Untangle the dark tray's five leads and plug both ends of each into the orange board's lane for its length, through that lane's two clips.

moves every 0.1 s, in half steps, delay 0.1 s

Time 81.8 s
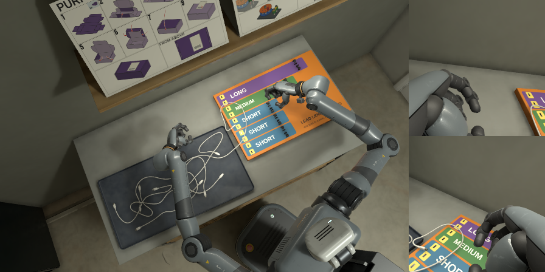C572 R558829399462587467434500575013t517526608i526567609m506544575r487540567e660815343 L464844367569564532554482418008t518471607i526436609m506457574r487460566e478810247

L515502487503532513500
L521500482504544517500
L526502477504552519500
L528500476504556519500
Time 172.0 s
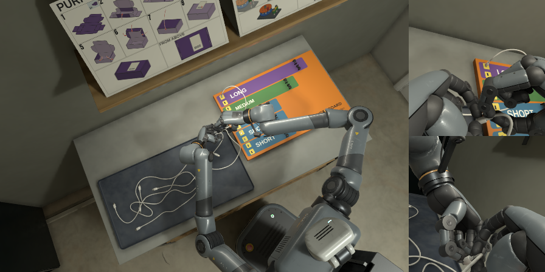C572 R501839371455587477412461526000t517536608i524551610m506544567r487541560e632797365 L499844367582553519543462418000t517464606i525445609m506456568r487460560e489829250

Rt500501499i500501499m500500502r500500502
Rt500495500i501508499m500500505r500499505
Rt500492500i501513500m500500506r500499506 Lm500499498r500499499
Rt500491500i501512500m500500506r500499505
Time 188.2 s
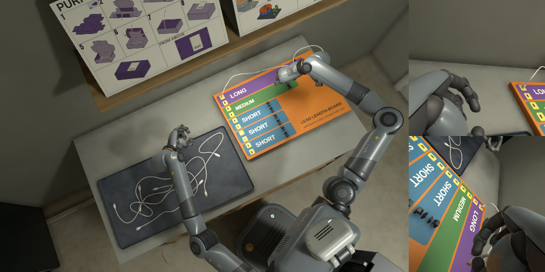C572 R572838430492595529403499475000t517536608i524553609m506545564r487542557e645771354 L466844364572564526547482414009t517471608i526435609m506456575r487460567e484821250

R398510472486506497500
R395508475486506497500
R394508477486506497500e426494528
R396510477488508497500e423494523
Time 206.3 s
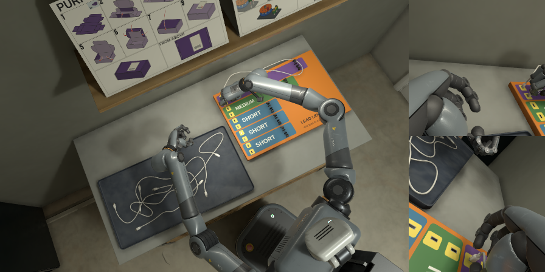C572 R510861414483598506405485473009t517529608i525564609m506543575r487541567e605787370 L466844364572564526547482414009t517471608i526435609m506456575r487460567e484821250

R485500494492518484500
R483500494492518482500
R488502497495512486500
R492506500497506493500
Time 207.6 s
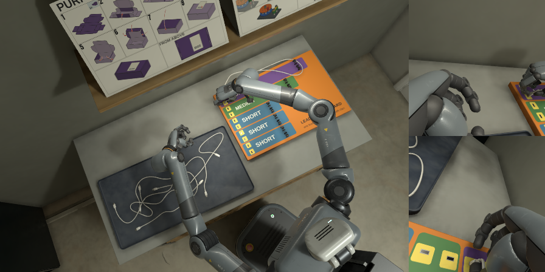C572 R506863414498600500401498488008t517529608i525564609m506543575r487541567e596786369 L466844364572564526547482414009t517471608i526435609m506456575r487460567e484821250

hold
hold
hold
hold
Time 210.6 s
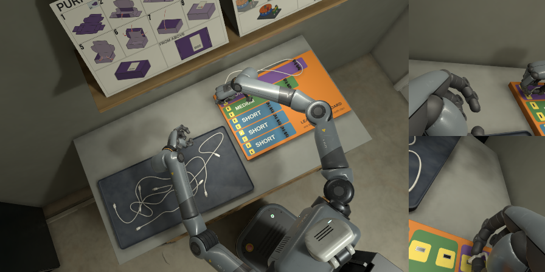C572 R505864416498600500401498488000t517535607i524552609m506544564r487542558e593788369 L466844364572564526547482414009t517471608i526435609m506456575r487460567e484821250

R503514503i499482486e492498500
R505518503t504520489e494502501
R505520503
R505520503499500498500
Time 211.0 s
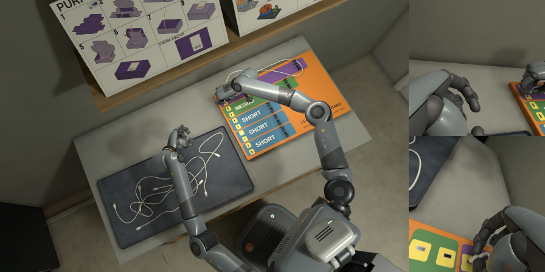C572 R505865416498600500401498488000t516536607i524552609m506544564r486543556e593788368 L466844364572564526547483414009t517471608i526435609m506456575r487460567e484821250

hold
hold
hold
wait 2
R506516501
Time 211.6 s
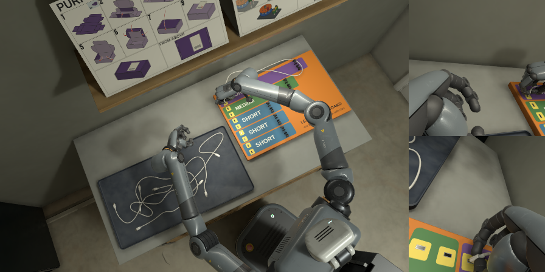C572 R505865416498600500401498488000t514536607i524552609m506545564r486543556e592788368 L466844364572564526547483414009t517471608i526435609m506456575r487460567e484821250

hold
hold
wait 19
R506510499
R507506497
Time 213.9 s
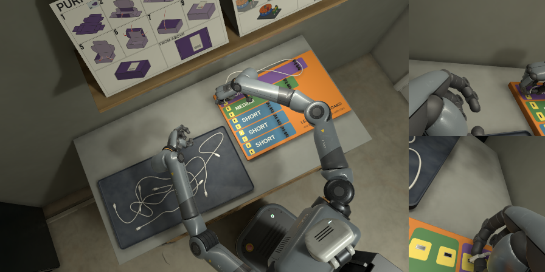C572 R505865416498600500401498488000t514537607i524552610m506545564r486543556e592788368 L466844364572564526547483414009t517471608i526435609m506456575r487460567e484821250

R506506499
R504506501
R506508499
R507508496
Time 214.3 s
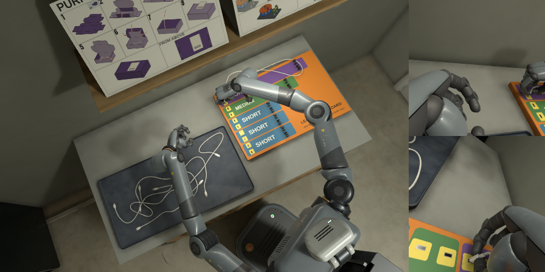C572 R505865416498600500401498488000t514537607i524552610m506545564r486543556e593788369 L466844364572564526547482414009t517471608i526435609m506456575r487460567e484821250

Ri498480485
R506508499
hold
hold
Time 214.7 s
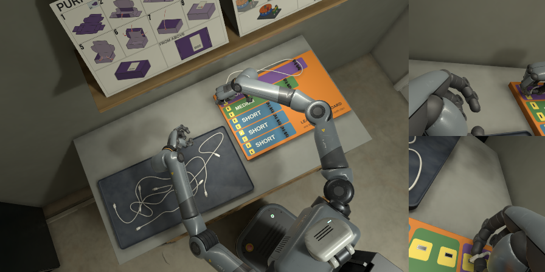C572 R505865416498600500401498488000t514537607i524552610m506545564r486543556e593788369 L466844364572564526547482414009t517471608i526435609m506456575r487460567e484821250

hold
R506514499
R507518497
R509522498
R509526498
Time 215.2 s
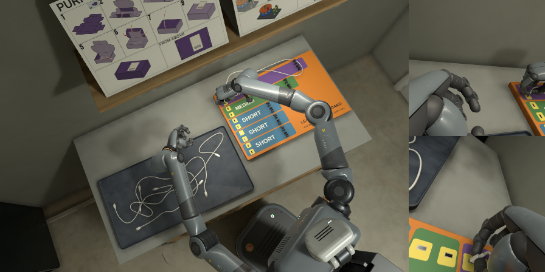C572 R505865416498600500401498488000t514537607i524552610m506545564r486543556e593788369 L466844364572564526547483414009t517471608i526435609m506456575r487460567e484821250

R509526498
R509526498
hold
hold
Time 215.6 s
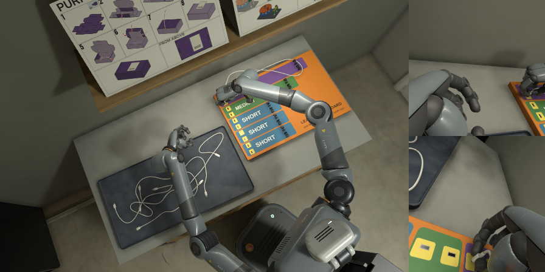C572 R505866415498600500401498488000t513537606i524552610m506545564r486543556e594788369 L466844363572564526547483414009t517471608i526435609m506456575r487460567e484821250

R504508499
R503498497t507518491i499481485
R503496497t506512494i499487490m500500502r500499503
Rt505503498i500498495m500499507r500499505
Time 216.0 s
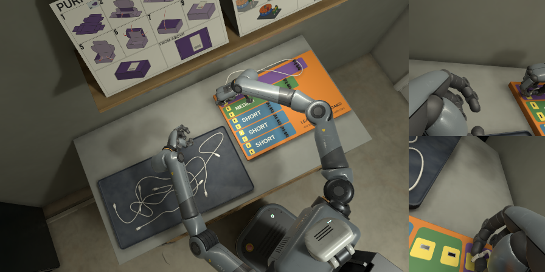C572 R505866415499600500401498488000t513538607i524552611m506545564r486543556e594788369 L466844364572564526547482414009t517471608i526435609m506456575r487460567e484821250

R503496497t504495500i501507498r500496508
Rt504494501i501508499m500500506r500497508
Rt502494501i501508500m500500506r500500508
Ri500504500r500502507
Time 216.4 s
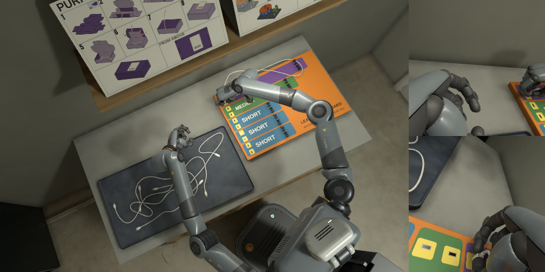C572 R506866415499600500401499488000t517535607i525558609m506544570r487539563e594787369 L466844364572564526547482414009t517471608i526435609m506456575r487460567e484821251

Rt500499500i500501500m500500503
Ri500499500r500501503
R498500500
Rt499501500
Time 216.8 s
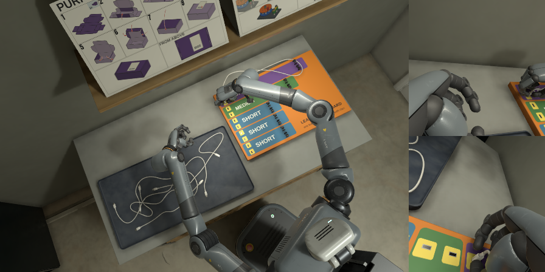C572 R506866415499600500401498488005t518531607i525562609m506544575r487541569e595787369 L466844364572564526547482414009t517471608i526435609m506456575r487460567e484821251

R500502500r500500499
hold
R500500500
Rr500500499
R495494503r500500499
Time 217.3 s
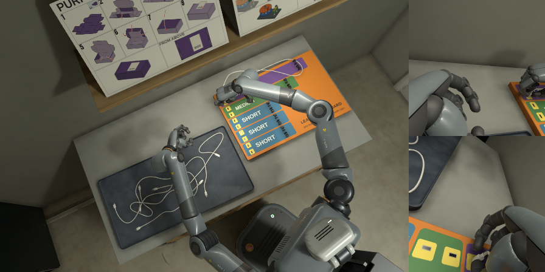C572 R506866415499600499401498488003t517532607i525561609m506544575r487541568e594787369 L466844364572564526547482414009t517471608i526435609m506456575r487460567e484821250

R493488504t501502500i500497500r500500499
R493490503t500504500i499495500r500500499
Rt500504500
Rt500499500i500495500
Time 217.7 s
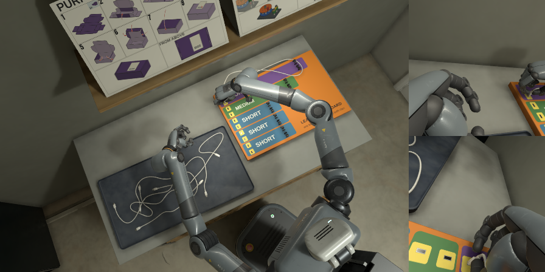C572 R505864415499600499401499488001t517533608i525558609m506544575r487541567e593787369 L466844364572564526547482414009t517471608i526435609m506456575r487460567e484821250

Ri499495500
Ri499495500
Ri499495500
Ri500495499
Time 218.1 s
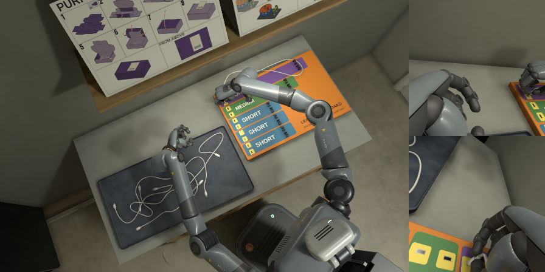C572 R505864415499600499401499488000t517533608i524552609m506544575r487540567e593787369 L466844364572564526547482414009t517471608i526435609m506456575r487460567e484821250

Rt500502500i500499500
Rt501513495i499491493m500500498r500500498
Rt504523489i499483486m500500497r500500497
Rt505528483i498477479
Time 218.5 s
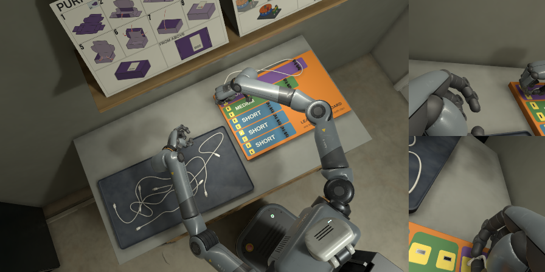C572 R505864415499600499401498488000t517534608i524550609m506544574r487541566e593787369 L466844364572564526547482414009t517471608i526435609m506456575r487460567e484821250

Rm500500497r500500497
Rt506528482m500500497r500500497
Ri498476478m500500497
Ri498476477m500500497r500500497
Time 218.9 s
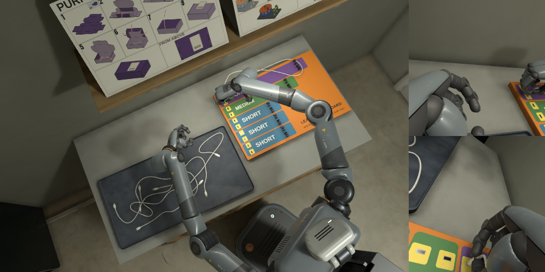C572 R505864415499600499401498488000t516535608i524551610m506544570r487541562e593787369 L466844364572564526547482414009t517471608i526435609m506456575r487460567e484821250

hold
Rt506527482i498476478m500500497r500500497
R500508500t505525484i498477480m500500497r500501497
R502512500i498478481m500500497
R504518501t505524485i498479481m500500497
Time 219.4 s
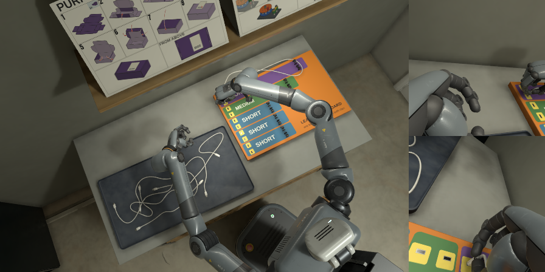C572 R505864415498600499401498488000t516535608i524551610m506544566r487541558e593787369 L466844364572564526547482414009t517471608i526435609m506456575r487460567e484821250

R504522501t505523486i498479482m500501498r500501499
hold
Rt505522487i498480483r500501499
hold
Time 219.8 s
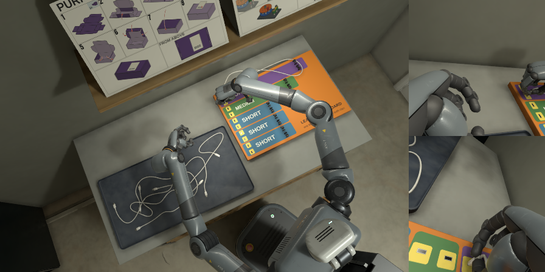C572 R505864415498600500401498488000t516535608i524551610m506545563r487542557e593788369 L466844363572564526547483414009t517471608i526435609m506456575r487460567e484821250

hold
R504524501t506525485i498478481
R504528501t507528482i498475477
R506532501t507529481i498475476
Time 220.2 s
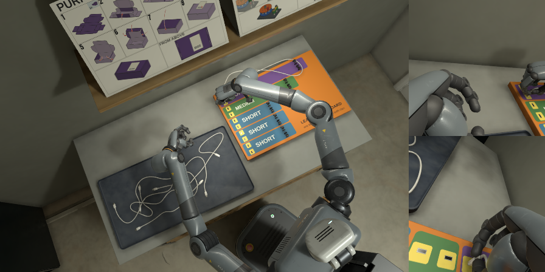C572 R505864415498600500401498488000t515535608i524551610m506545563r486543556e593788369 L466844363572564526547483414009t517471608i526435609m506456575r487460567e484821250

R506536501
hold
hold
hold
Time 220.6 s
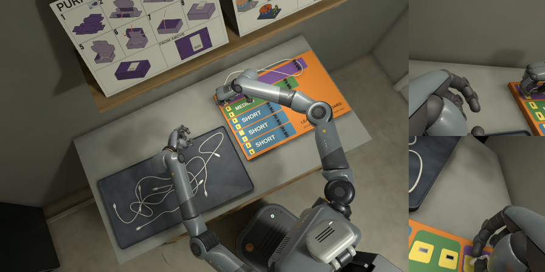C572 R505865415497600500401497488000t513536607i524551609m506545563r486543556e593788369 L466843363572564526547483414009t517471608i526435609m506456575r487460567e484821250

R505536503
R507540504
R507542504
hold
hold
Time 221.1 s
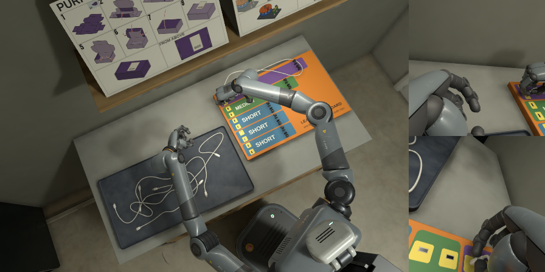C572 R505865415497600500401497488000t513536607i524551609m506545563r486543556e593789369 L466843363572564527547483414009t517471608i526435609m506456575r487460567e484821250

R506526501t509526484i498477480e498500500
R504512501t508524486i498478482e500490498
R504500499t508523487
R503488497t508522487i498479483
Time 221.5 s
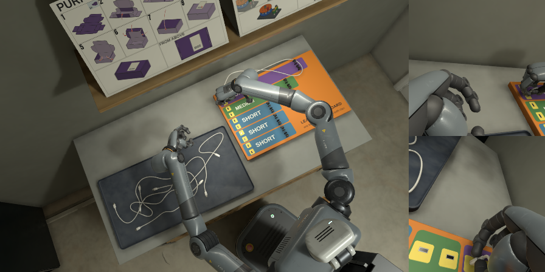C572 R505865415498600500401498488000t513536607i524551609m506545563r486543556e593787369 L466844364572564526547483414009t517471608i526435609m506456575r487460567e484821250

R503488497i498480483
Rt508521487
hold
hold
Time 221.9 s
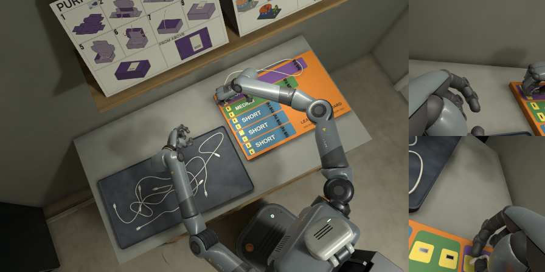C572 R505865415499600499401499488000t513537608i524551611m506545563r486543556e594786369 L466844364572564526547482414009t517471608i526435609m506456575r487460567e484821250

hold
R503492497t508520488i499480483
R503494497t508519489i499481484
Rt506512494i499489489m500500502r500499502
R503496497t505497498i501506496m500500506r500499505
Rt504487499i502517498m500498509r500498509
Rt503484500i502519499m500499508r500499508
Rt501487501m500500506
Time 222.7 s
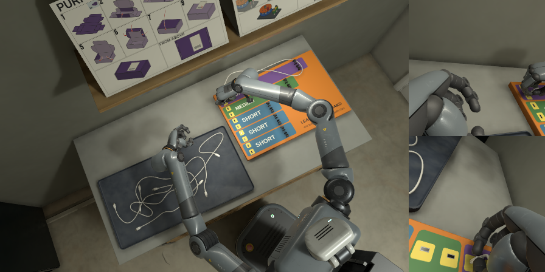C572 R506864415499600499401499488000t516534607i525556607m506544569r487541561e595786369 L466844364572564526547482414009t517471608i526435609m506456575r487460567e484821250

Rt501495501i501506501
Rt501499500i500501501
hold
Ri500499500
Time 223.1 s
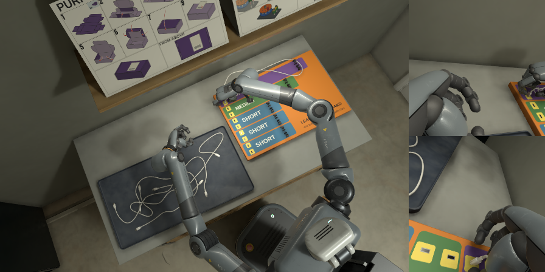C572 R506864415499600499401499488019t518522608i526571609m506544575r487541566e595786369 L466844364572564526547482414009t517471608i526435609m506456575r487460567e484821250

hold
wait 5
R506484493t500495500i501505500
R511468488
R514456485
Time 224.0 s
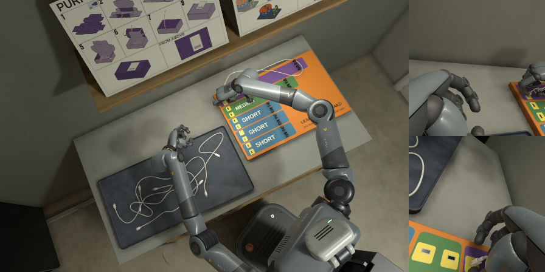C572 R506864414499600499401499488018t518522608i526570609m506544575r487541566e596785369 L466844364572564526547482414009t517471608i526435609m506456575r487460567e484821250

R512452482
R508444485
R509438490t500503500i500497500e520464494
R519432496500504500500t500508500i499491500
